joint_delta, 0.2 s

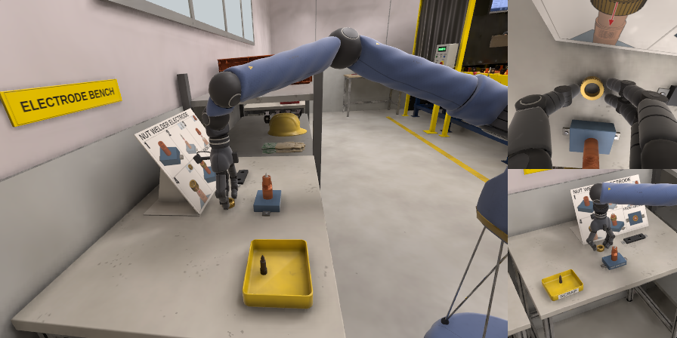R joints 118 11 -129 64 -73 39 -129, 970 -118 28, -1 0 -100, -4 -100 0, 44, tips 0 -33 176, 15 33 177, -15 34 177. Torso joints 455. Base. Camera 813 608 425, 8 -92 -38, -100 -6 -8

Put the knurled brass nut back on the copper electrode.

R496503502505505493505504t500497502i500501501m500501501 B500500500
